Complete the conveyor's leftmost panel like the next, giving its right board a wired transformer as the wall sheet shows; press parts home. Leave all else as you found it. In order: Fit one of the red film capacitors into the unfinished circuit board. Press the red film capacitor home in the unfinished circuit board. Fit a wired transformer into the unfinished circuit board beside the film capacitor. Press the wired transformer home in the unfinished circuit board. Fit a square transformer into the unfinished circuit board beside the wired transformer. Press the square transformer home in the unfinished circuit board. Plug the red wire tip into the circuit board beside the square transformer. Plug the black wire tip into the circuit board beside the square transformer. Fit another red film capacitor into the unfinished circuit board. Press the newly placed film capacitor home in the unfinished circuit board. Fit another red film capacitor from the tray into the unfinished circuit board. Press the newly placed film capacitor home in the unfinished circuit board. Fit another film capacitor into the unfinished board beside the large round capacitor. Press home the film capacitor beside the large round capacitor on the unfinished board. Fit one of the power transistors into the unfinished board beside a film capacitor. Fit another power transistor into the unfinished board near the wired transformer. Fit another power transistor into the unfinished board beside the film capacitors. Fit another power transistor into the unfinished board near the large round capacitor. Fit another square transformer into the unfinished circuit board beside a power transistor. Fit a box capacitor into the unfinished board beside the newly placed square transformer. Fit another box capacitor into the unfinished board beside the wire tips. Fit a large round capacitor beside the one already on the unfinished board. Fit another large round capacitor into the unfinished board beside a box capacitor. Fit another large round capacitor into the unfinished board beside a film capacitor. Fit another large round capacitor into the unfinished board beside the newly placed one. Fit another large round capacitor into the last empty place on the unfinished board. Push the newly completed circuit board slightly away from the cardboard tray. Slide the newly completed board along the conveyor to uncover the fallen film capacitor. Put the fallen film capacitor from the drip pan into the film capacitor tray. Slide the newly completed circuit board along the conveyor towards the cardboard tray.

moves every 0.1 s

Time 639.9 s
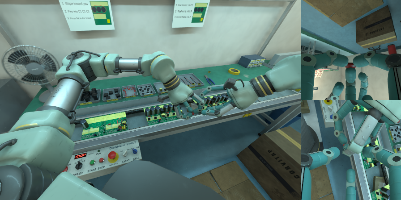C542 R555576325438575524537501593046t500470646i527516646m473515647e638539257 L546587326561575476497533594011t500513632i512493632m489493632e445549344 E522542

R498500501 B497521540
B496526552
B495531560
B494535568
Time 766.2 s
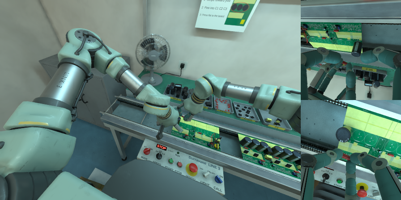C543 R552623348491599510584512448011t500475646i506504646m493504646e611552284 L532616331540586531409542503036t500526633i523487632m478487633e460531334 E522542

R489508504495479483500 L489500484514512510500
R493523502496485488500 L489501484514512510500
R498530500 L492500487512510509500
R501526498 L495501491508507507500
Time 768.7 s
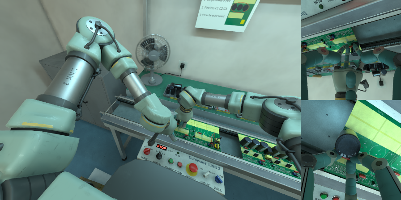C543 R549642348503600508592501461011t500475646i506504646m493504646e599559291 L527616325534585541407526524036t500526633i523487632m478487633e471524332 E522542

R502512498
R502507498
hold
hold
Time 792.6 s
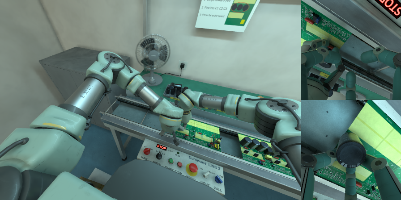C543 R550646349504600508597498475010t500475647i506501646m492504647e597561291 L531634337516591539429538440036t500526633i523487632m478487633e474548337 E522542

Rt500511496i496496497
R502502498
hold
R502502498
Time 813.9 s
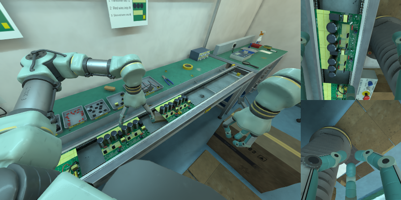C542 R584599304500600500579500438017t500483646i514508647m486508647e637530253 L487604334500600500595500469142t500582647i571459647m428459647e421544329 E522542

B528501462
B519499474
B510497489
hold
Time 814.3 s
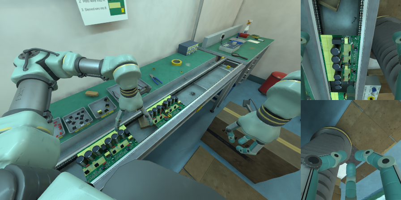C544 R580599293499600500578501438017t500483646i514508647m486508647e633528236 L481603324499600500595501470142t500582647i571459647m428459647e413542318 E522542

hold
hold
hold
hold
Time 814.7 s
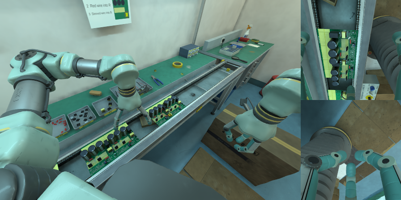C543 R579598298500600501579501438017t500483646i514508647m486508647e632528246 L481602328500600502595500469142t500582647i571459647m428459647e412543326 E522542

hold
hold
hold
R502500493
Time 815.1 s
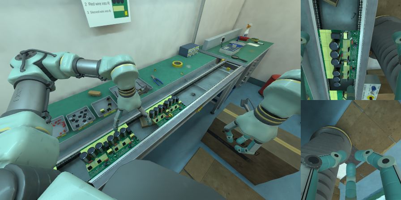C543 R579598296500600501579500438017t500483646i514508647m486508647e633528243 L481602326500600501595500469142t500582647i571459647m428459647e414543324 E522542

hold
L505502500
R500502500500500500500 L489504504500493500500 B500501499
L468507509500482500500
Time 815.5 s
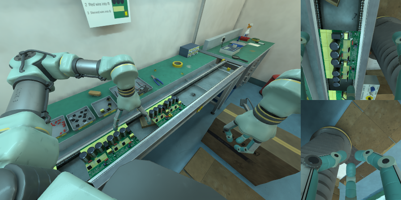C544 R579598297500600500579500438017t500483646i514508647m486508647e632528243 L478603328500600501597500474142t500582647i571459647m428459647e412543323 E522542

L451510513500472500500
L446511515500467500500
L447511517500466500500
L447511518500466500500
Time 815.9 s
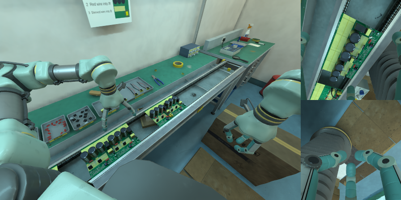C544 R579598296500600501579501438017t500483646i514508647m486508647e633528243 L459607335500600501599500515142t500582647i571459647m428459647e395548311 E522542

L447512518500467501500
L446512518501467501500
L447512518501467501500
L447511518500467500500
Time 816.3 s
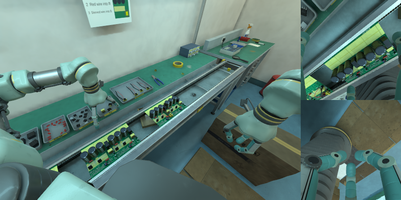C543 R579598297500600501579501438017t500483646i514508647m486508647e633528243 L441611341500600501586500550142t500582647i571459647m428459647e382552298 E522542

L447511518500467500500
L446511518500467500500
L446511518501467501500
L446511518501467501500
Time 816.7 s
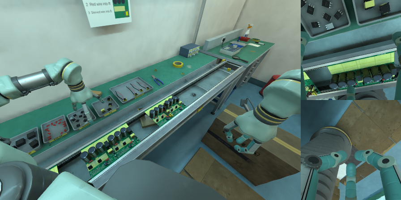C544 R579598297500600501579501438017t500483646i514508647m486508647e633528243 L418616349499600500553500585142t500582647i571459647m428459647e376555289 E522542

L447511518501467501500
L447511518501467500500
L447511518500466500500
L446511518500467500500
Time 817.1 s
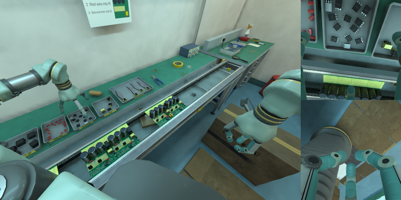C543 R579598297500600501579501438017t500483646i514508647m486508647e633528243 L397620357500600500512500599142t500582647i571459647m428459647e374555285 E522542

L451510516500470501500
L461507512501476501500
L476504506501484501500
L490502501
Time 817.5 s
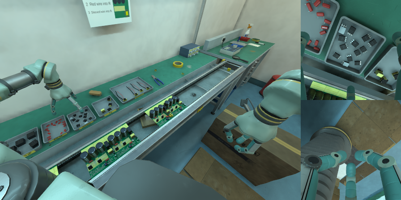C544 R579598296500600501579500438017t500483646i514508647m486508647e634528243 L384623362499600500483500599142t500582647i571459647m428459647e374556285 E522542

hold
L502500497500500500500
hold
hold
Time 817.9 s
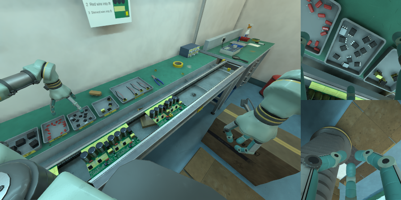C544 R579598296500600501579501438017t500483646i514508647m486508647e634528243 L383623362499600500482499598142t500582647i571459647m428459647e374556285 E522542

R501501498 L503510513504509507500
L504520528508518513500e526505543
R501501498 L505528537509524517500e532507548
L504527534509522517500
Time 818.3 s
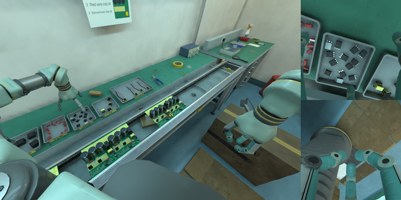C543 R579598297500600501579501438017t500483646i514508647m486508647e633528243 L383630373485598511505490599142t500582647i571459647m428459647e377557291 E522542

L503524521506515512500
L502521507
L501516498
L502513496
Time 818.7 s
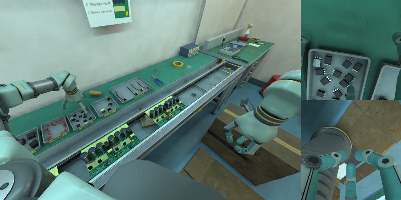C544 R579598296500600501579500438017t500483646i514508647m486508647e634528243 L383638377478596516514487598142t500582647i571459647m428459647e381559295 E522542

L504510495
L506507496
L506504496
Lm501500500
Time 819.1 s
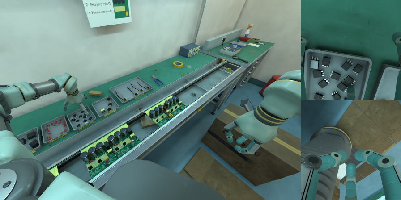C544 R579598296500600501579501438017t500483646i514508647m486508647e634528243 L383640377478596516514487598142t500582647i571459647m428459647e381559296 E522542

L502501495
L501500493
L500500492
L500500492
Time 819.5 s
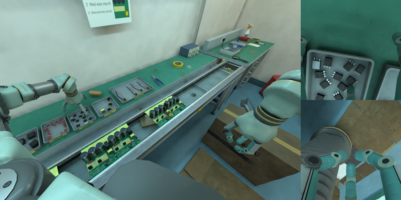C544 R579598296500600501579501438017t500483646i514508647m486508647e634528243 L382641377478596516514487598142t500582647i571459647m429459646e380559295 E522542

L499500492
L497500491
L496500491
L496500491
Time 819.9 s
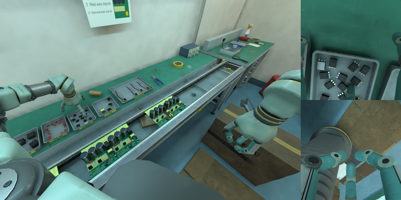C544 R579598296500600501579501438017t500483646i514508647m486508647e634528243 L380641375478596516514487598142t500582647i571459647m429459646e379559293 E522542

L498500492
hold
Lm501500500
hold
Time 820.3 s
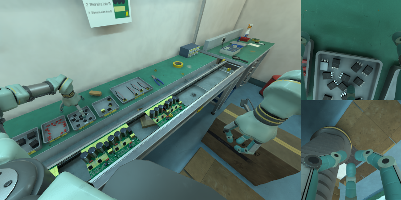C544 R579598296500600501579501438017t500483646i514508647m486508647e634528243 L379641374479596516515487598142t500582647i571459647m429459646e378559292 E522542

hold
hold
hold
L501499496
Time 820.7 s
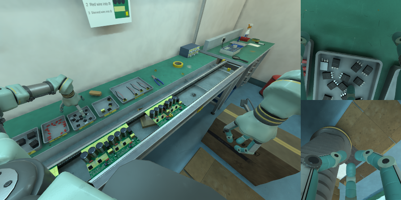C544 R579598296500600501579501438017t500483646i514508647m486508647e634528243 L379641374479596516515487598142t500582647i571459647m429459646e378559292 E522542

L500499496
hold
hold
hold
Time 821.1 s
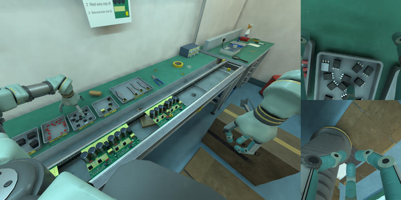C544 R579598296500600501579501438017t500483646i514508647m486508647e634528243 L379640374478596516514486598142t500582647i571459647m429459646e378559292 E522542

hold
L503494496
L503488496500499500500
L503480494499495499500
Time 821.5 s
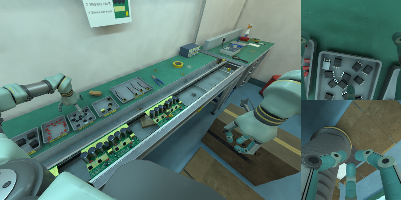C544 R579598296500600501579500438017t500483646i514508647m486508647e634528243 L379638374478596516513486598142t500582647i571459647m429459646e378559291 E522542

L503477491499490499500
L502482486499481498500
L502491482499475497500
L502498480498470497500
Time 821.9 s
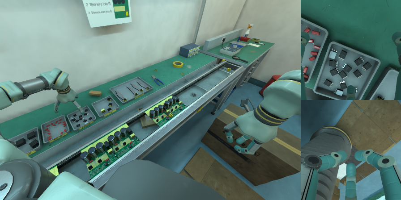C544 R579598296500600501579501438017t500483646i514508647m486508647e634528243 L378632369478597510487487598142t500582647i571459647m429459646e377557290 E522542

L501501480498469497500
L501501480498469498500
L500501480499469499500
L500501480499469500500
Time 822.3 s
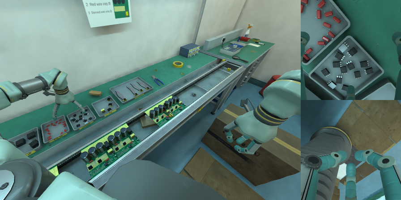C544 R579598296500600501579500438017t500483646i514508647m486508647e634528243 L377632363478598499448489585142t500582647i571459647m429459646e377557289 E522542

L500501480498469501500
L501500480498469502500
L501500480498470503500
L501502481499471503500
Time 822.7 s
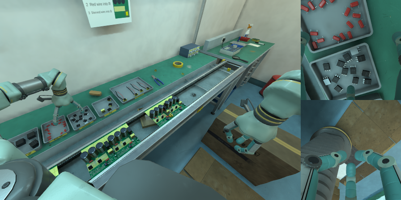C544 R579598296500600501579501438017t500483646i514508647m486508647e634528243 L376633356478597488419488557142t500582647i571459647m429459646e376558289 E522542

L501505482499473503500
L502510487499482502500
L503514492
L503515496
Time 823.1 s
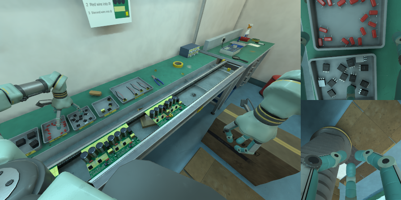C544 R579598296500600501579501438017t500483646i514508647m486508647e634528243 L376636353478596483409487539142t500582647i571459647m429459646e377558289 E522542

L503513497
L503510497
L503507497
L503504497
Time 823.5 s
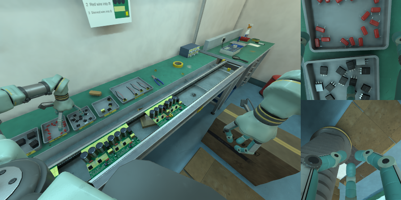C544 R579598296500600501579501438017t500483646i514508647m486508647e634528243 L376640353479596483409487539142t500582647i571459647m429459646e377559290 E522542

hold
L502501497m500500501
L500501496
L500501496m500501501
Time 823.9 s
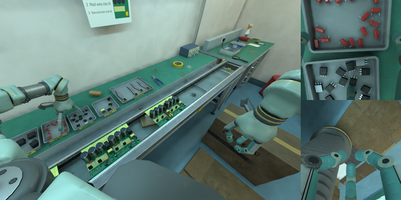C544 R579598296500600501579501438017t500483646i514508647m486508647e634528243 L375640353479596483409487539142t500582647i571459647m428458647e377559290 E522542

L499500496
L499500496
L498500495
L499500495
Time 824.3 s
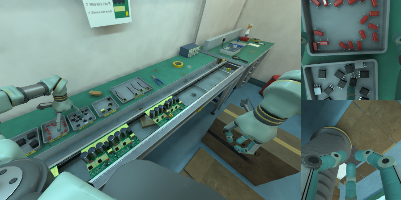C544 R579598296500600501579500438017t500483646i514508647m486508647e634528243 L374640352479596483409487539142t500582647i571459647m428459647e377559290 E522542

hold
Lm501500500
hold
hold
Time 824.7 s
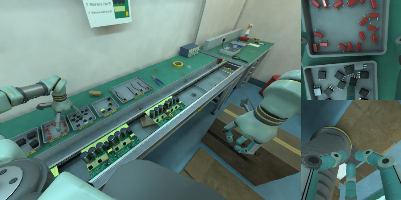C544 R579598296500600501579501438017t500483646i514508647m486508647e634528243 L373640352478596483409487539142t500582647i571459647m429459647e377559289 E522542

hold
L504499497
L504497497
L503496497
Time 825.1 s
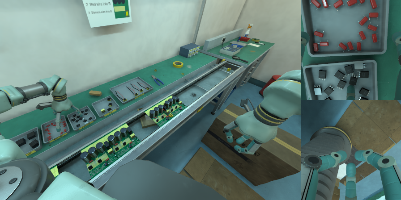C544 R579598296500600501579501438017t500483646i514508647m486508647e634528243 L373640352478596483409487539142t500582647i571459647m429459647e377559289 E522542

L503495497
L503496497
L503496497t500496500i496502500m503502500
L503495497t500488500i489506500m510506500
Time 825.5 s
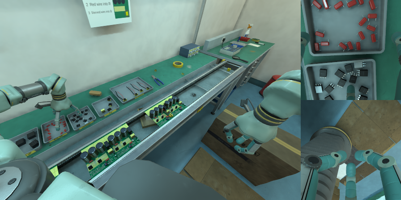C544 R579598296500600501579501438017t500483646i514508647m486508647e634528243 L373638352478596483409487539142t500580647i569460647m431460647e376559289 E522542

L503494497
L504490497t500490499i491505499m509505499
L504487497t500493499i491505499m508505499
L506487498500502499500t500494500i491506500m509505500
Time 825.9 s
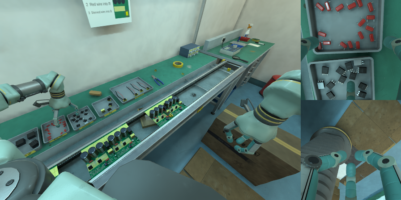C544 R579598296500600501579501438017t500483646i514508647m486508647e634528243 L373634352478596483409487539115t500567646i556467646m443467647e376558288 E522542

L509491499500505498500t500494500i490506500m510506500
L511496500500507496500t500494500i489506500m510506500
L512500500500508496500t500493500i490506500m510506500
L512503501501508495500t500492500i490506500m510506500
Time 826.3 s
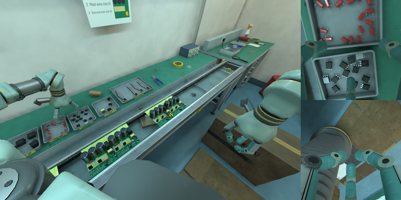C544 R579598296500600501579501438017t500483646i514508647m486508647e634528243 L376633353481597485412490546092t500559647i544474647m455474647e376558288 E522542

L513504501501508495500t500492500i490506496m510506497
L512503501501508495500t500492500i490506493m510506494
L512503501501508496500t500491500i489506489m510506490
L512503501502508496500t500491500i489506489m511506488
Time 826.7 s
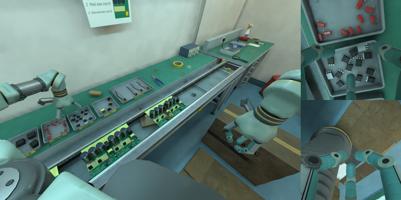C544 R579598296500600501579501438017t500483646i514508647m486508647e634528243 L380634355485598488416494554069t500550647i533481640m466481641e376558288 E522542

L513503501502508496500t500488494i490506492m510506491
L512503500502508496500t500488490i491505496m510505495
L511503500502508496500t500488488m509505499
L511503501502508496500t500488491i495503500m505503500
